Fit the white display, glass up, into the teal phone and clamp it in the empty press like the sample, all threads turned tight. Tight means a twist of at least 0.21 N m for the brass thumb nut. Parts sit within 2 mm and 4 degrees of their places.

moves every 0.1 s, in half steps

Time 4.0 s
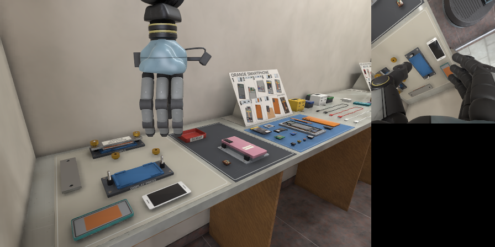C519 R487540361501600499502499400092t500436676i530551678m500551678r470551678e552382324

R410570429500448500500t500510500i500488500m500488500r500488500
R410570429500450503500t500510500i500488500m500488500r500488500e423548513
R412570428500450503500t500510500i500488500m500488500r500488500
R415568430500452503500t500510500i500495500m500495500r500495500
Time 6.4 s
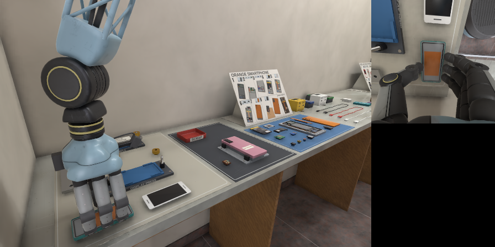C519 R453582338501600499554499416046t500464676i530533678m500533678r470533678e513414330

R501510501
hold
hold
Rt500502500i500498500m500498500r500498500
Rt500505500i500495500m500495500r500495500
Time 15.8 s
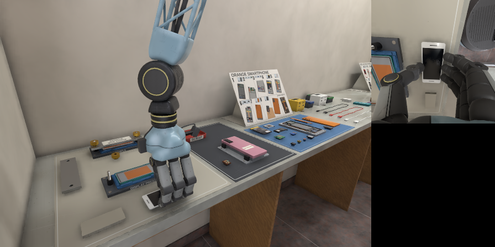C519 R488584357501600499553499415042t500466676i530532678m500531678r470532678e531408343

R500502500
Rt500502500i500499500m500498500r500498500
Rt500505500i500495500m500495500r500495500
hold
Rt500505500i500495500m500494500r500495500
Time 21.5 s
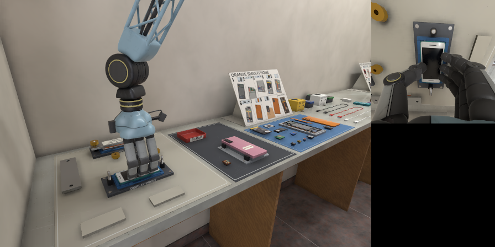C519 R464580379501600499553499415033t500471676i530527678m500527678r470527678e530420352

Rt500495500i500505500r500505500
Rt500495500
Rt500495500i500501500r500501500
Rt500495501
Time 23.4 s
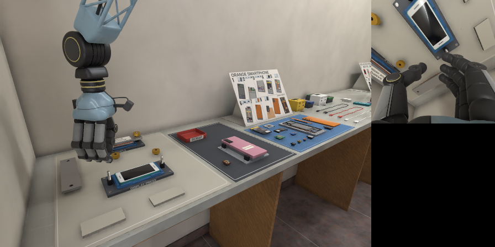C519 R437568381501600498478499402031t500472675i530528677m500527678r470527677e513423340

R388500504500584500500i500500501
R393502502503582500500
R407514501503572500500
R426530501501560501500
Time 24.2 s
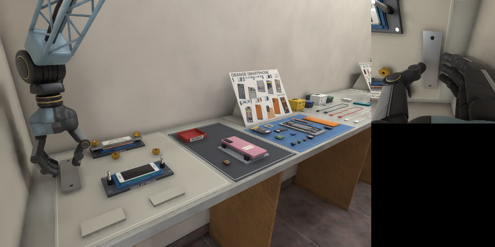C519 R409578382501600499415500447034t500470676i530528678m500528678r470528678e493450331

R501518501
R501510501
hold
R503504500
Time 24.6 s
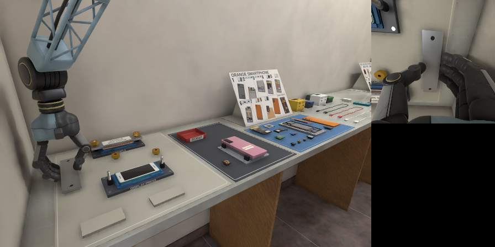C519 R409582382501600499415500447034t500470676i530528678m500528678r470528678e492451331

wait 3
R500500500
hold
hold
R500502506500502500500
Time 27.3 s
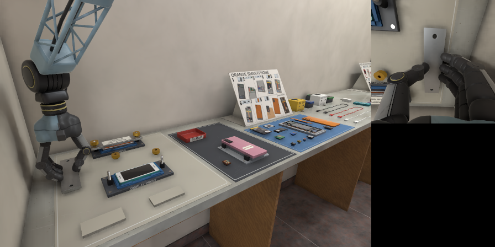C519 R410583383501600499415500448024t500479676i530526678m500526678r470526678e492453332

R499480499
R499452499
R503430500
R516424501500492500500
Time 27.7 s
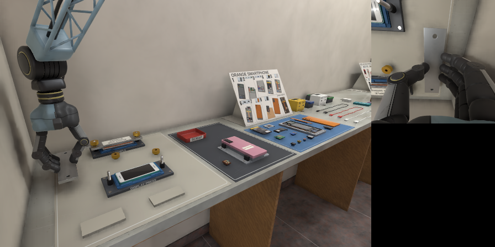C519 R409575383500600499415500448024t500479676i530526678m500526678r470526678e494447331

R530434500500482500500
R554456500500460500500
R572478498500440500500e546432518
R585494499500426500500e552438526
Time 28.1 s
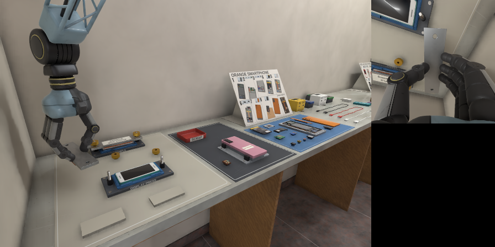C519 R421566383500600500436500423024t500479676i530526678m500526678r470526678e502433333

R586496498499420499500e558444531
R591498499499418499500e562450535
R591498499500418500500
R591498499500418500500
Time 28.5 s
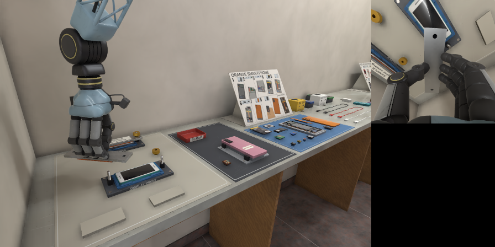C519 R439566382500600500489500401024t500479676i530526678m500526678r470526678e514422340

R589496497500418500500
R586498498499422499500
R583500498499428499500
R575500498499444499500
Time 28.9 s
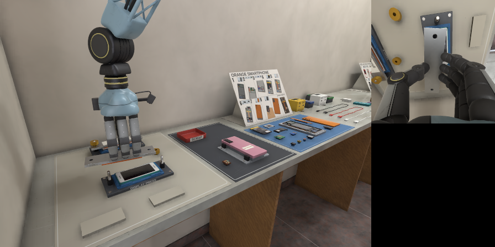C519 R457566382500600499542499409024t500479676i530526678m500526678r470526678e528415347

R566504498500464500500
R545508498500484500500
R525510499
R510510498499500499500
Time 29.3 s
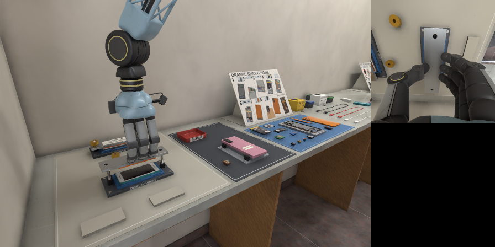C519 R465568381500600499552499415024t500479676i530526678m500526678r470526678e535412349

R504508501
hold
R500500500
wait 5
R500500500
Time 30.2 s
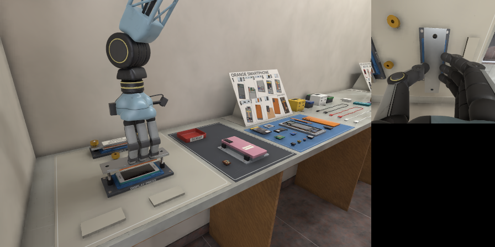C519 R465569381500600499552499415024t500479676i530526678m500526678r470526678e534413350

hold
hold
hold
R501502501
R503506500
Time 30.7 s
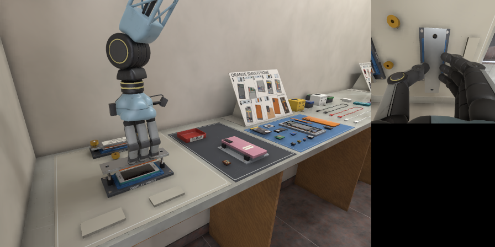C519 R465569381500600499552499415024t500479676i530526678m500526678r470526678e534413350

R503508500
R500506500
R500506500
R500506500
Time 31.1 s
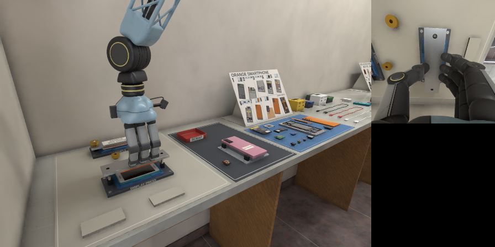C519 R465571381500600499552499415024t500479676i530526678m500526678r470526678e534414351

R501506499
R500506500
R501506499
R500504500
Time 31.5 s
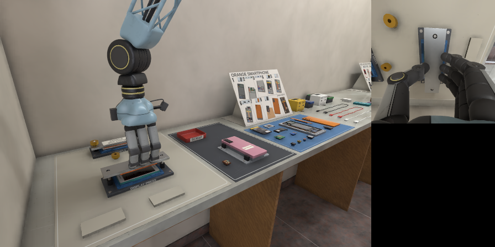C519 R465572381500600499552499415024t500479676i530526678m500526678r470526678e533415351

hold
hold
hold
R501504499
R501512499
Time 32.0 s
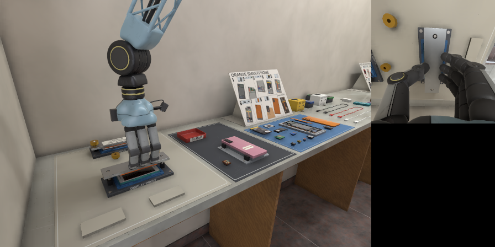C519 R465573381500600499552499415024t500479676i530526678m500526678r470526678e533416351

R501516499
R500516500
R500514500
R500510500
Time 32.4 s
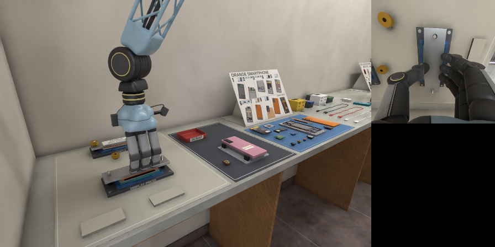C519 R466577381500600499552499415024t500479676i530526678m500526678r470526678e532418352

R500506500
R500504500t500511496r500495498
Rt500506497i500496499m500495499r500496499
Rt500498499i500498499m500498499r500499499
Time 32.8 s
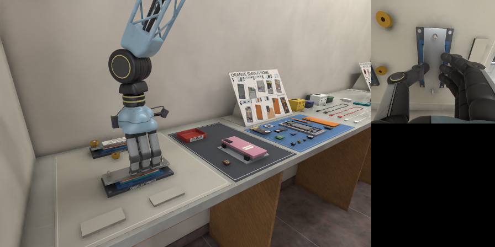C519 R465578381500600499552499415024t500479676i530526678m500526678r470526678e531419352

Rt500493500i500501500m500501500r500501500
Rt500492500m500501500r500501500
Rt500493501i500501501
Rt500495500
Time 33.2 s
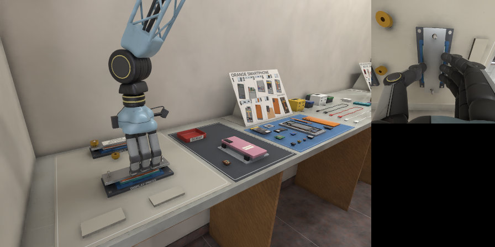C519 R465578381500600499552499415031t500472676i530526678m500526678r470527678e531419352

Rt500498500
Rt500500501
Rt500501500
Rt500501500
hold
R500498500i500501500
R500488500
R500474503
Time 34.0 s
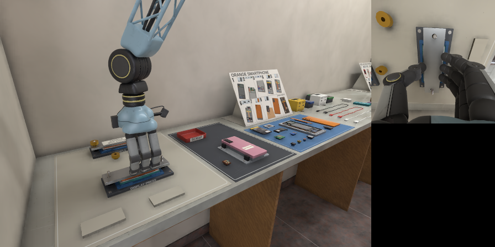C519 R465577381500600499552499415032t500471676i530527678m500526678r470527678e532418352

R502458515
R506450532500498500500t500499500m500501500r500501500
R509462565
R510482590500498500500e523518532
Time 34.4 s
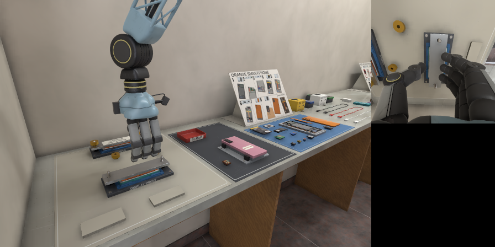C519 R466569386500600499553499415033t500471676i530527678m500527678r470527678e536415353

R513496610e520534540
R515502611500498500500
R514512597
R511524577
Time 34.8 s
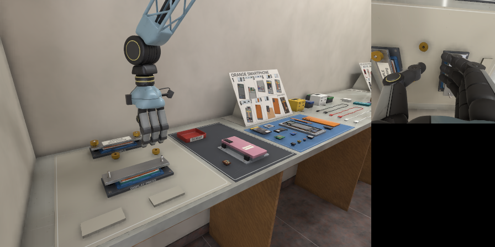C519 R469568407501600498554498416034t500470676i530527678m500527678r470527678e541423362

R505540548
R501550523
R500544506
R500530500
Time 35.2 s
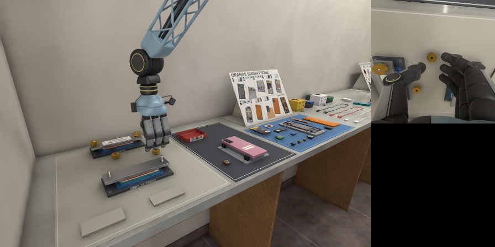C519 R470578416501600498554498416034t500470676i530527678m500527678r470527678e540432366

R501514499
R501510499
R500506500
hold
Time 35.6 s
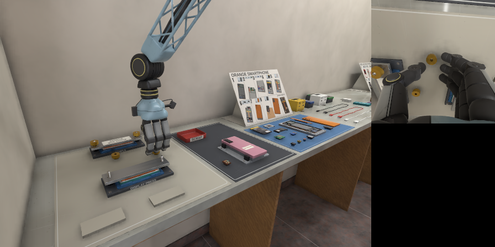C519 R470580416500600499554499416034t500470676i530527678m500527678r470527678e539433367

hold
hold
R500500500
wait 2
R499506501
R497510506500498500500
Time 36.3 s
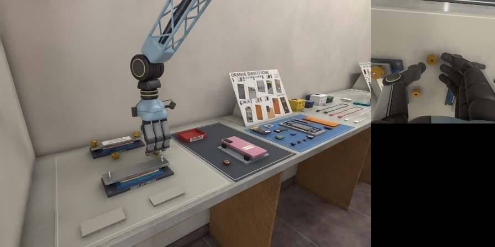C519 R470581416500600499554499416034t500470676i530527678m500527678r470527678e539434367

R497516506
R500518503
R501518499
R500516497
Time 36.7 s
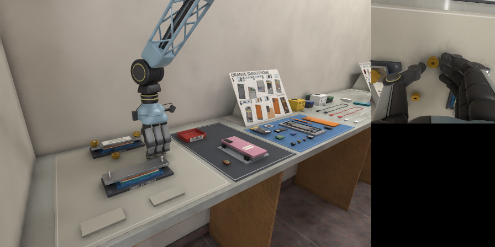C519 R470584417500600499554499416034t500470676i530527678m500527678r470527678e538436368

R499510499
hold
hold
Rt500503500i500496500m500497500r500497500
Rt500507500i500493500m500493500r500493500
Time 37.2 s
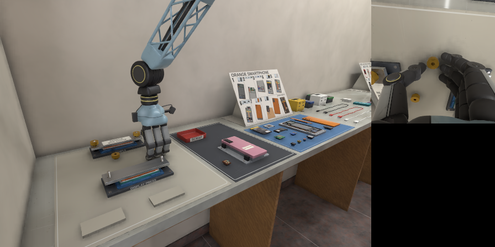C519 R469585416500600499554499416031t500471676i530525678m500526678r470526678e538437368

Rt500510500i500490500m500490500r500490500
Rt500510500i500495500m500495500r500495500
Rt500505500i500495500m500495500r500495500
Rt500504498i500498499m500497499r500498499
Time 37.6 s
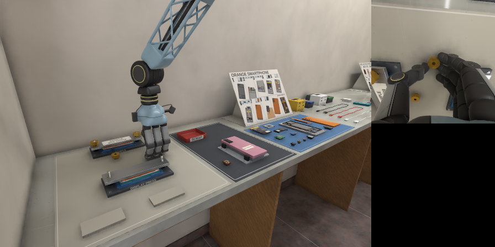C519 R469585417500600499554499416018t500478676i530519678m500520678r470519678e538437368

Rt500515494i500492497m500491497r500493498
Rt500525488i500487495m500486494r500488495
Rt500526487i500486494m500484494r500488495
Ri500484494m500482493r500491496
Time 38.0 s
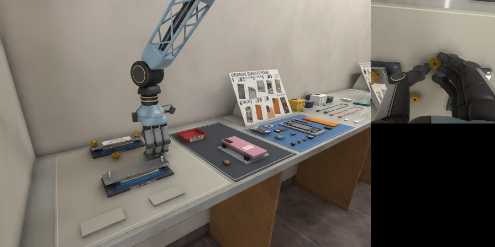C519 R469585416500600499554499416013t500483674i530518678m500519678r470507673e538437368

Rt500522490i500483494r500496499
Rt500521490
Rt500520491r500500501
R500492500
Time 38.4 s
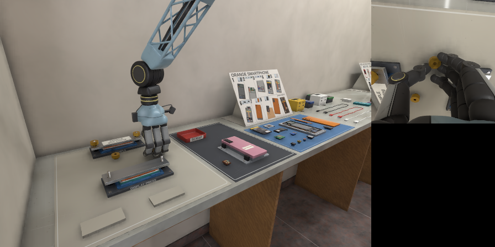C519 R469585416500600499554499416013t500483674i530518678m500519678r470504673e538437368

R500482500t500519492i500484494m500482494r500501501
R500462500t500518492m500483494
R500440500i500485494r500501500
R504428493500492500500t500517493m500484494r500501500
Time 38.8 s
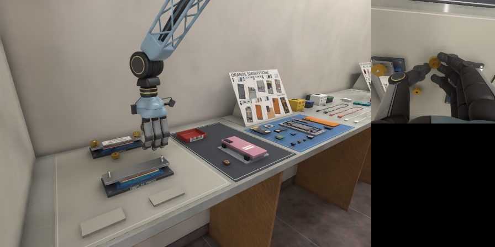C519 R469576416500600499555499416013t500483674i530518678m500519678r470505674e540433367

R510434477500476500500t500516493r500502500
R521456454499454499500t500516494i500486495r500502501e542456495
R527480432499434499500t500515494m500485494e569476520
R528494431500428500500e584496536
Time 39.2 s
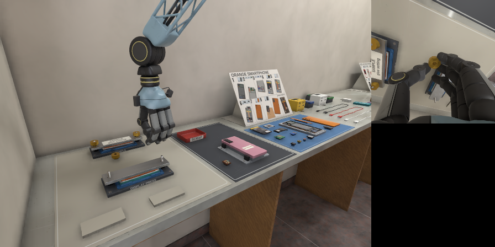C519 R473569406501600499581499441013t500482675i530517678m500519678r470507674e548424366

R524498441499438501500e578510539
R518500451497450500500e568522538
R515502454497454500500t500515494i500487495m500486495r500501500e577544549
R518502457499460499500t500514494e587562555
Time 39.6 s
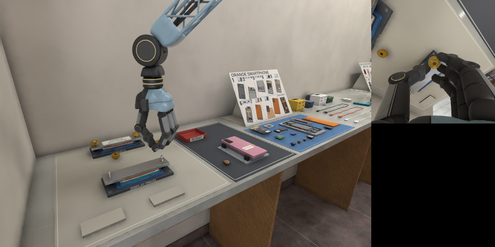C519 R477568396501600499597499474013t500482675i530517678m500519678r470508674e564428374

R519504458500466500500i500488495e589578557
R515504460499472501500e583590554
R511508467499482501500e555570537
R509512478e525536517
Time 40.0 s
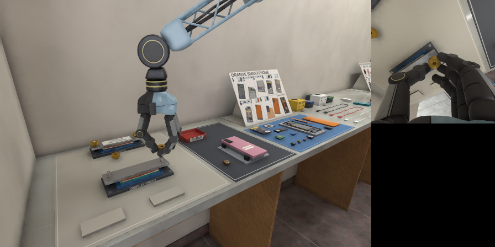C519 R480569389500600499600500491013t500482675i530517678m500519678r470508674e580443384

R504512487499498499500
R500508494
R500506500
hold
